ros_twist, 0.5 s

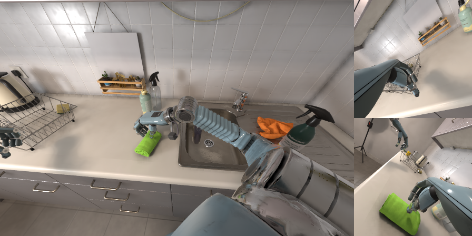R 467 -186 75, 6 3 -100, 87 50 7, 21, tips 16 70 127, 25 108 127, 6 108 127, -11 109 122, -28 112 106. L 669 234 132, 8 -4 -100, -88 47 -9, 27, tips 16 -67 127, 25 -111 127, 6 -111 127, -11 -112 122, -28 -115 106. Camera 104 -55 482, 58 -49 -65, -65 -76 0

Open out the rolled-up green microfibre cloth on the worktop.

right_twist: {linear: {x: 0.002, y: 0.000, z: -0.058}, angular: {x: 0.01, y: -0.01, z: 0.00}}
right_gripper: {position: 0.021}
right_thumb: {thumb_x: 0.000, thumb_y: 0.000, thumb_z: 0.000}
right_index: {index_x: 0.000, index_y: 0.000, index_z: 0.000}
right_middle: {middle_x: 0.000, middle_y: 0.000, middle_z: 0.000}
right_ring: {ring_x: 0.000, ring_y: 0.000, ring_z: 0.000}
right_little: {little_x: 0.000, little_y: 0.000, little_z: 0.000}
left_twist: {linear: {x: 0.000, y: 0.000, z: 0.000}, angular: {x: 0.00, y: 0.00, z: 0.00}}
left_gripper: {position: 0.028}
left_thumb: {thumb_x: 0.000, thumb_y: 0.000, thumb_z: 0.000}
left_index: {index_x: 0.000, index_y: 0.000, index_z: 0.000}
left_middle: {middle_x: 0.000, middle_y: 0.000, middle_z: 0.000}
left_ring: {ring_x: 0.000, ring_y: 0.000, ring_z: 0.000}
left_little: {little_x: 0.000, little_y: 0.000, little_z: 0.000}
